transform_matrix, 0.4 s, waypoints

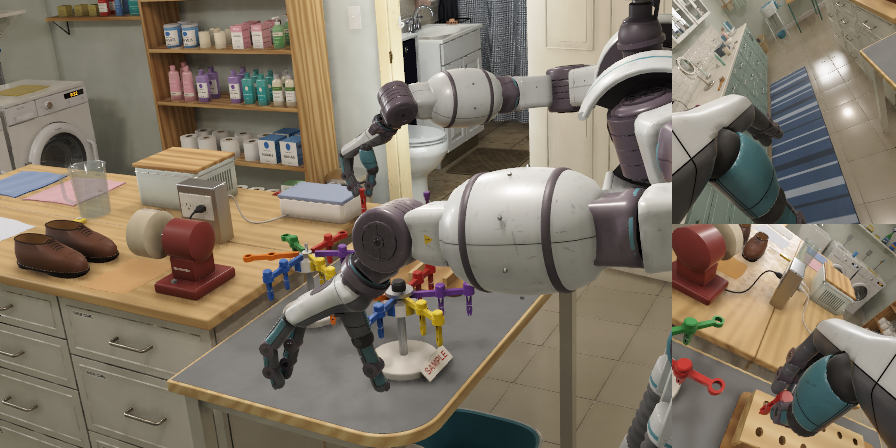R 712 -413 253, -1 0 -100, 94 -33 -1, 11, tips 22 40 153, 33 70 154, 9 74 155. L 423 601 336, 0 0 -100, -100 0 0, 119, tips 21 14 152, 30 -130 154, 6 -130 154. Base. Camera 3 1582 952, 35 -87 -35, -94 -33 -9
right matrix: 0.331 0.944 -0.012 0.712 0.944 -0.331 0.003 -0.413 -0.001 -0.012 -1.000 0.253; gripper: 0.011; thumb: 0.022 0.040 0.153; index: 0.033 0.070 0.154; middle: 0.009 0.074 0.155
left matrix: 0.001 -1.000 -0.002 0.423 -1.000 -0.001 0.002 0.601 -0.002 0.002 -1.000 0.336; gripper: 0.119; thumb: 0.021 0.014 0.152; index: 0.030 -0.130 0.154; middle: 0.006 -0.130 0.154
base: 0.000 0.000 0.000

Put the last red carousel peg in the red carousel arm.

right matrix: 0.293 0.956 -0.006 0.759 0.956 -0.293 -0.002 -0.342 -0.003 -0.005 -1.000 0.262; gripper: 0.000; thumb: 0.022 0.050 0.151; index: 0.033 0.066 0.153; middle: 0.009 0.067 0.152
left matrix: 0.001 -1.000 -0.001 0.423 -1.000 -0.001 0.000 0.601 0.000 0.001 -1.000 0.335
